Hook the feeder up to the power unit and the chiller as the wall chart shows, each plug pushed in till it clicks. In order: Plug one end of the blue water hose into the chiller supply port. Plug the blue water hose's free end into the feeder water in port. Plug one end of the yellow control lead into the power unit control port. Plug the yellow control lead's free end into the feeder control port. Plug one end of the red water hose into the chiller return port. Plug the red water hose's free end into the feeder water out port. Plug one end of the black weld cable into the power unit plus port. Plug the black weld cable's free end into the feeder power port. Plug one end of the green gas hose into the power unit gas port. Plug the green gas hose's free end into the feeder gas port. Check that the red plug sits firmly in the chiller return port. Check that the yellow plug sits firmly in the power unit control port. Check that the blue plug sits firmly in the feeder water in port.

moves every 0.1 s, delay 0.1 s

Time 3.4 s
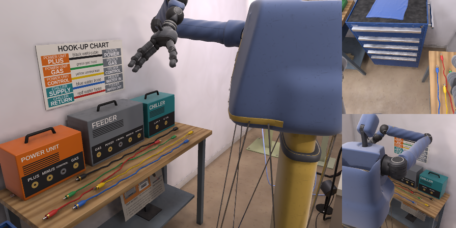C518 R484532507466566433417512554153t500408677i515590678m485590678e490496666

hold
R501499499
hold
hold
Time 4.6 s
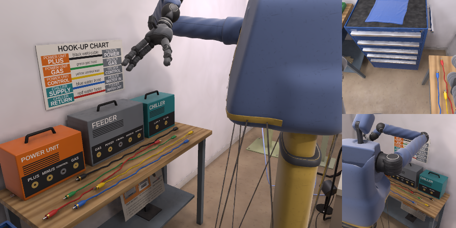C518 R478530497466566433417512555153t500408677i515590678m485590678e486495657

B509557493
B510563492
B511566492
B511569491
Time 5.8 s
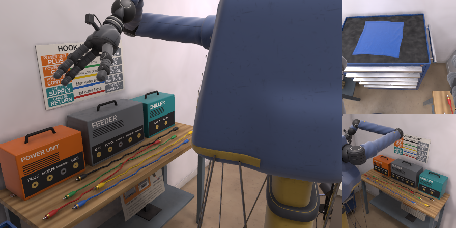C518 R437530435461566436421512560153t500408677i515590678m485590678e458495595

B506540496
B505531496
B503522497
B502513498
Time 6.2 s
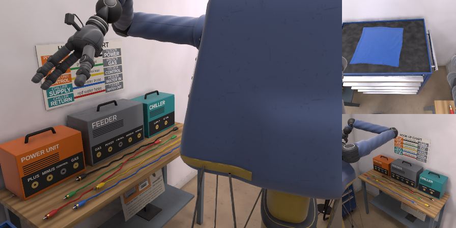C518 R429530422460566437422512561153t500408677i515590678m485590678e451495582

hold
hold
hold
hold
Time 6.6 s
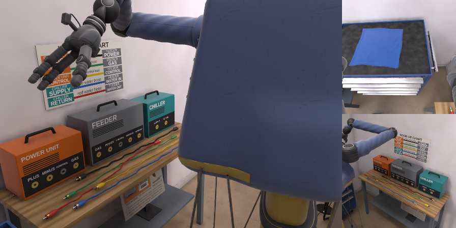C518 R428530422460566436422512561153t500408677i515590678m485590678e449495579

hold
hold
hold
hold
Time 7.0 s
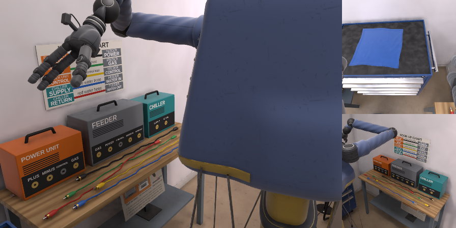C518 R428530421460566436422512561153t500408677i515590678m485590678e449495579

hold
R500501502499503498500t500507500i500493500m500493500
R499503505497506496500t500512500i500488500m500488500
R498506510496509493500t500511500i500489500m500489500
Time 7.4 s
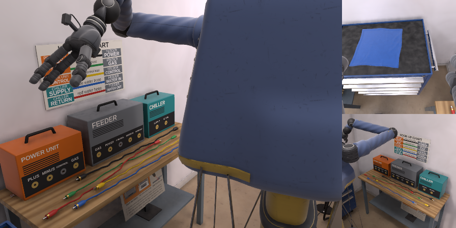C518 R428530423460566437424514564151t500413677i515585679m485585679e449495580

R497507514495512491500t500509499i500490499m500490499
R496508518494514490500t500507499i500490499m500490499
R496509519493515490500t500506500i500489500m500489500
R497510519493515489500t500506500i500488500m500488500
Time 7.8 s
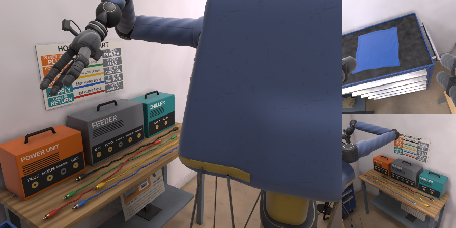C518 R426534430457566439439529574123t500425676i515571678m485571678e453498585

R497510518493515489500t500507500i500488500m500488500
R497510518493515489500t500508500i500488500m500488500
R497510518493515490500t500508500i500488500m500488500
R498510519493515490500t500509500i500488499m500488499
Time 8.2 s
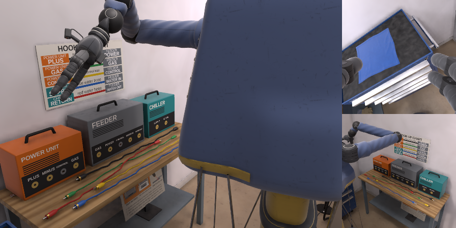C518 R425538438455567441462546581100t500434677i515556678m485556678e458503592

R498510520493515490500t500509500i500488494m500488494
R498511520493515489500t500509500i500488488m500488488
R498511519493515489500t500509500i500487484m500487484
R499511519493515490500t500510499i500489488m500489488
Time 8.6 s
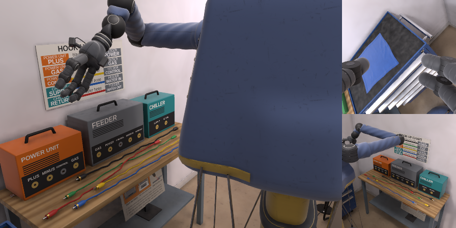C518 R424543447452568444488558580073t500445677i515539669m485539669e464507598

R499511520493515490500t500512492i500490494m500490494
R499512520493515490500t500512486i500491498m500491498
R499512520493515490500t500512484i500495500m500495500
R500512520493515490500t500511490i500496500m500496500
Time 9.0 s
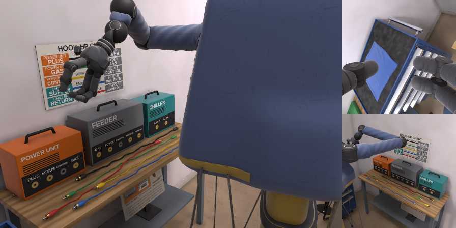C518 R423548456450569447514567573044t500460666i515527660m485527660e471512605

R500512521493516491500t500508495e522507516
R501512521493516491500t500506499i500499500m500499500
R501512521493516491500t500505500
R501512520493515491500t500498501i500499500m500499500
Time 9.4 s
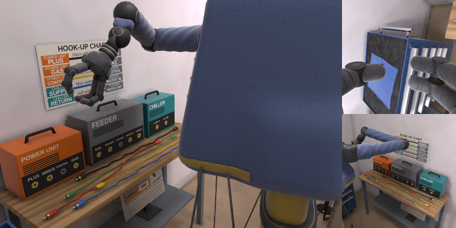C518 R423554466448570451539570559032t500471659i515525660m485525660e479515611

R501513521493516490500t500503500i500500499m500500499
R502513522493516490500i500501500m500501500
R502513521493516491500i500501500m500501500
R502513521493516491500
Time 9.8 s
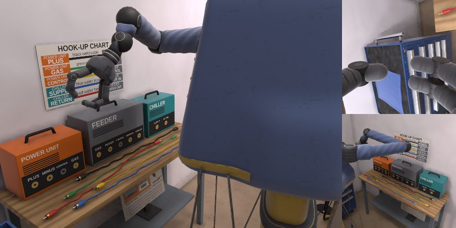C518 R423560476447572455560569540029t500473659i515525660m485525660e486518616

R503513521493516492500
R503513522493516492500
R504514521493516492500
R504514522493516491500
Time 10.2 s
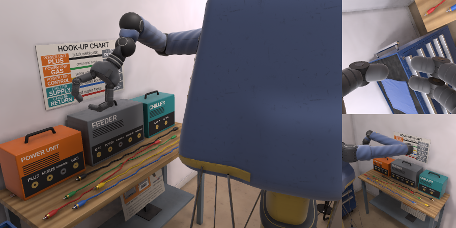C518 R424566486446574460575564517028t500474659i515525660m485525660e495521621

R504514522492516491500e529505513
R504513521493516492500
R505514522493517492500
R506514522493517492500
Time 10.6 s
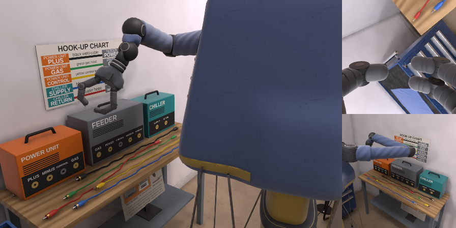C518 R425572496446576464583555491028t500474659i515525660m485525660e504523625

R506514523493517493500
R506514522493516493500
R507515522493517492500
R507514522493517492500
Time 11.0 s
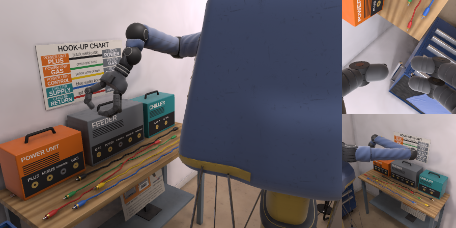C518 R428579506447578468583543465028t500474659i515525660m485525660e514526629

R507513522494517493500
R508514522494517493500
R508515523494517493500
R508514523494518494500
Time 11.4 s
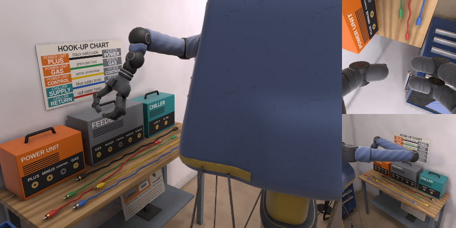C518 R431585516448581474576530442028t500474659i515525660m485525660e523528632

R508512521494516494500e527500507
R506508512496510496500e520500505
Re511499503
hold
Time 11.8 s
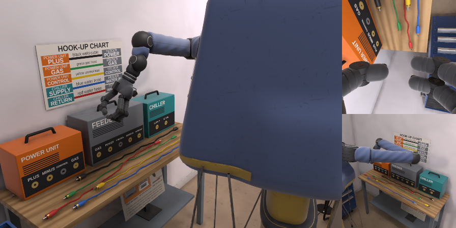C518 R434590524449583477565520427028t500474659i515525660m485525660e531528634

hold
R501499499
hold
R503502504499504499500
